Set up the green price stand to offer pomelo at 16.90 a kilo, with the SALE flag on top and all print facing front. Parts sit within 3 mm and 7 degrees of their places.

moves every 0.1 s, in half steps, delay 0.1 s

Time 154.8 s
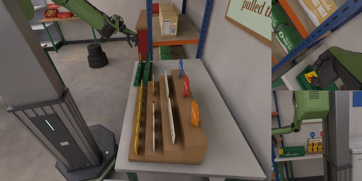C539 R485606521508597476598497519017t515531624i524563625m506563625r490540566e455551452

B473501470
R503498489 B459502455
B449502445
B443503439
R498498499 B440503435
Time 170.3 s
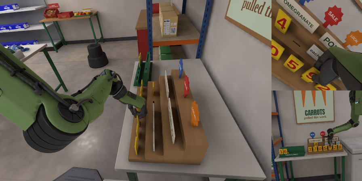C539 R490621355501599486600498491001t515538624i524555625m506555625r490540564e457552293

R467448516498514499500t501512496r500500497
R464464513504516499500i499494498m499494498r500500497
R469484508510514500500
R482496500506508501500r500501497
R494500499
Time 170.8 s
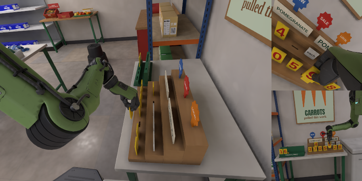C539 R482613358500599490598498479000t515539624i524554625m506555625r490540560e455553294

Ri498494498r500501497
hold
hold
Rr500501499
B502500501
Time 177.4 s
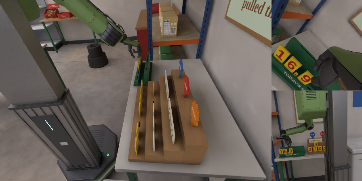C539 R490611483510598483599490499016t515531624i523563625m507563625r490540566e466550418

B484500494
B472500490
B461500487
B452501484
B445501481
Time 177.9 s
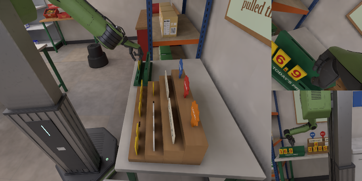C539 R492612465509598483599490496016t515531624i523563625m507563625r490540566e466550398

B440501481
B436501481
R500500498 B435501479
B436501479
R500498498 B440501480
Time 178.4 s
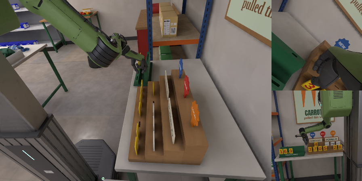C539 R496612421508598482599490488016t515531624i523563625m507563625r490540566e465550355

B445501482
B452501484
B461501488
B471501491
B482500495
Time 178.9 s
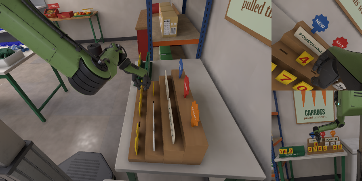C539 R497611386507598482598490482016t515531624i523563625m507563625r490540566e462550325

hold
hold
hold
hold
hold
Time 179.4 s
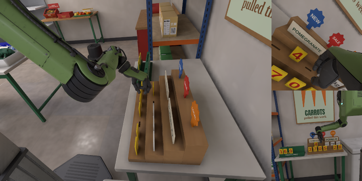C539 R497612383507598481598490481016t515531624i523563625m507563625r490540566e462550324

hold
hold
hold
R490508519498492507500
R483520531497484513500
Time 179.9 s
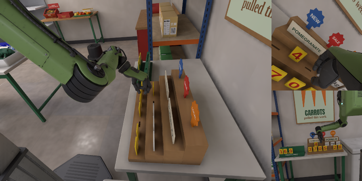C539 R497612383506598481598490482016t515531624i523563625m507563625r490540566e461551325

R485542522511486510500
R490558509526492506500
R496562499526496506500
R499554496518498506500t500503500i500497500m500496500
R500534498509500504500t500504500i500496500
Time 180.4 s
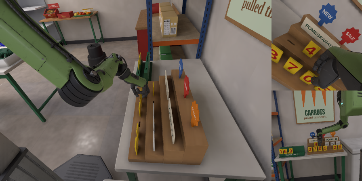C539 R494625387500600495600500491016t515531624i523563625m507562625r490540566e457553322

R498516500t500504500i500496500m500495500
Rt500504500i500496500m500495500
R500498500t500504500i500496500m500495500
R500486500500500498500t500504500i500496500m500495500
R498474500497500497500t500502500i500495500m500497500
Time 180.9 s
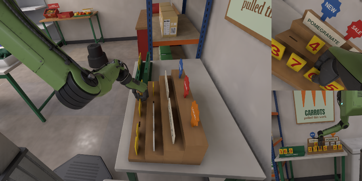C539 R494628388499600498600501491004t515537624i523556625m507555625r490540566e457554321

R497466503495500497500t500499500i500495500m499500500
R498460507493500496500t500505498i500499499m499497498
R501444514484500496500t501511496i499499498m499495497r500500498
R507430521474502496500t501515495i499497498m500493497r500500497
R512420522472510496500i499495498r500500497
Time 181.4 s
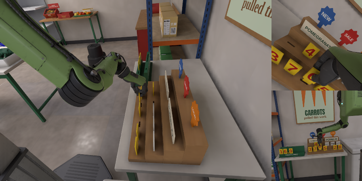C539 R494616389503599488599496491001t515538624i524555625m506554625r490540565e460552326

R514420517477516497500t501512496i499494498r500500497
R517442510485518498500r500500497
R517470502495516497500r500500497
R510488498499510496500
R504496499r500501497
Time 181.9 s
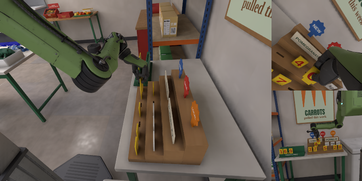C539 R498601392503597474597491478000t516539624i524555625m507554626r490540560e463552336

hold
R500500500500500500500
Rr500501499 B501500501
B508500505
B521500514
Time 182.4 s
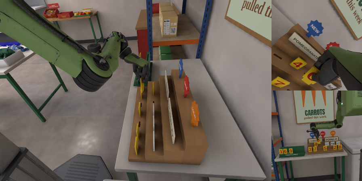C539 R498600393503597474597491478000t516539624i524555625m507554626r490542557e463552338

Rr500501499 B535501525
R499504513 B547502534
B555502538
B559502538
B558502539
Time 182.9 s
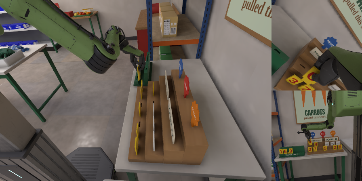C539 R491601436506597475599491490000t516539624i524555625m507554626r490543556e463552376

B553502536
B544501530
B532501521
B518501513
hold
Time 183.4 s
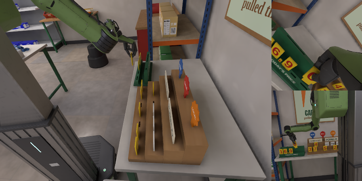C539 R482601470509596475600491500000t516539624i524555625m507554626r490543556e460552407

hold
hold
R500500500
hold
hold
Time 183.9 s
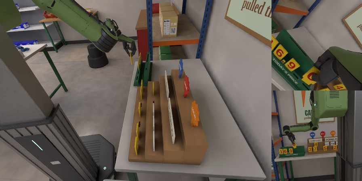C539 R482601469509597475600491500000t516539624i524555625m507554626r490543556e460552407

hold
hold
hold
hold
R525508502509504494500 B500500500
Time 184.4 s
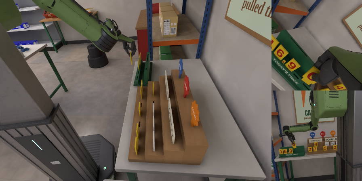C539 R482601469509597475600491500000t516539624i524555625m507554626r490543556e460552407

R548520501516508490500
R544548493521508495500
R528570489523504501500
R512562489517500504500
R505540495509500504500
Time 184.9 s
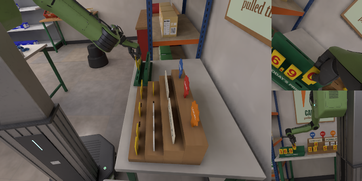C539 R491613468511599490599488493000t516539624i524555625m507554626r490543556e462551401

R501520498
hold
R498500500502500500500
hold
hold
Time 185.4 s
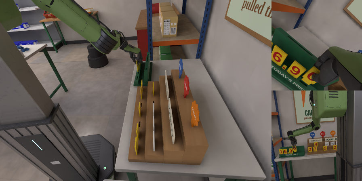C539 R491616468510599494599490493000t516539624i524555625m507554626r490543556e461551401

R501508498500500500500
R501516496502500501500
R501518496
R501514498502500501500
R500512500
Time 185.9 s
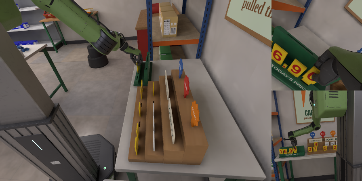C539 R492619467509600495599491493000t516539624i524555625m507554626r490543556e460552400

R500512500500500502500
R500508500t500511496i498493497m499493496
hold
hold
hold
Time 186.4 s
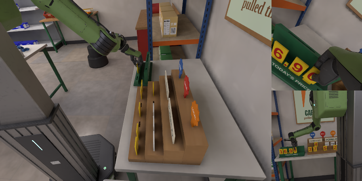C539 R492622467507600496599492493000t515538624i523554625m507553625r490543556e460552400

R500506500i499495498
R500512500500500502500t500509498i499496499m499495498
R500514502t500503499i500499499m500498499
R500510502500500502500t500499500i500501500m500501500
R500506500t500498500i500502500m500502500
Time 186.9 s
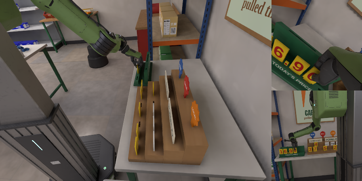C539 R492624468506600496600494493002t515537624i523555625m507554625r490543556e459553401

R500498500t500497500i500503500m500503500
R498480500497500497500t500496500i500504500m500504500
R498462500495500495500t500496500i500505500m500507500r500498504
R492446508488498495500t500497500r500497506
R482440521483494498500t500498500i500503500r500498507
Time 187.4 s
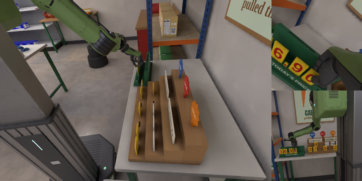C539 R491617468509599491599490494014t515532624i523561625m507561625r490541560e460552402

R462454540489484505500r500500506
R445478553499476511500r500500504
R446490550505476511500
R458494539506480509500
R476498520
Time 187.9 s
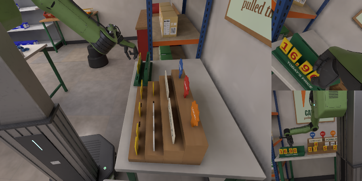C539 R480610479504599490599497510017t515531624i523562625m507562625r490540566e457554407

R492500508500496502500
R499502502
hold
hold
B495500498
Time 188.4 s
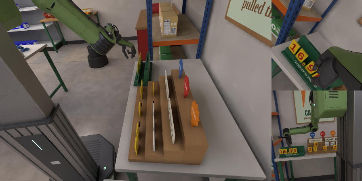C539 R478610480503600491599498514017t515531624i523562625m507562625r490540566e457555407

B487500495
B477500491
B468500488
B459501484
B451501481
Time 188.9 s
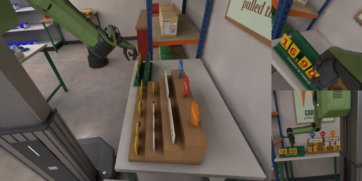C539 R484610462503599490600498510017t515531624i523562625m507562625r490540566e459555389

B445501480
B440501478
B437501474
R501498496 B434502473
B432502472
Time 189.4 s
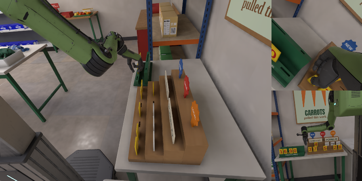C539 R492610417502599490600498500017t515531624i523562625m507562625r490540566e461555347

B432502473
B433502474
B435502474
R499500502 B440501477
B445501479
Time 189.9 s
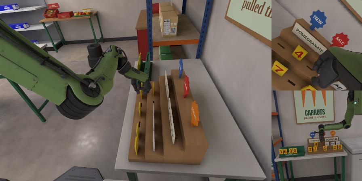C539 R497610367501600490600498490017t515531624i523563625m507562625r490540566e458555301

B451501480
B459501482
B467501487
B475500491
B485500495
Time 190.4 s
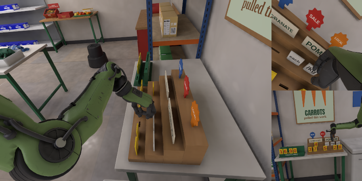C539 R497610339500600490599498484017t515531624i523563625m507562625r490540566e455555275

B494500497
hold
hold
hold
hold
